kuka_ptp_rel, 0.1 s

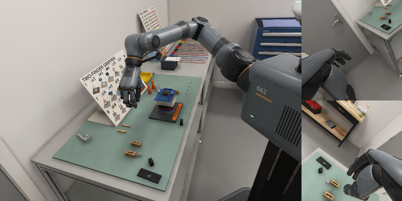R joints 103 116 -90 125 122 -58 -19, 478 -320 252, 0 -1 -100, 70 71 0, 21, tips 17 28 124, 25 66 125, 6 66 124, -13 40 67. L joints 8 84 19 122 105 -78 -9, 481 320 252, 0 0 -100, -70 71 0, 96, tips 17 22 117, 30 -115 118, 6 -116 119, -19 -116 116. Torso joints 625. Base. Camera 628 281 660, -28 -78 -55, -92 39 -9

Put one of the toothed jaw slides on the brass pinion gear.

R: PTP_REL {A1 -0.02, A2 0.15, A3 0.04, A4 0.12, A5 -0.17, A6 -0.02, A7 0.26}
R: GRIP(21.8)
L: PTP_REL {A1 0.07, A2 0.03, A3 -0.10, A4 0.07, A5 -0.02, A6 0.08, A7 0.09}
SET_base({forward 0.0, left 0.0, turn_left 0.24})
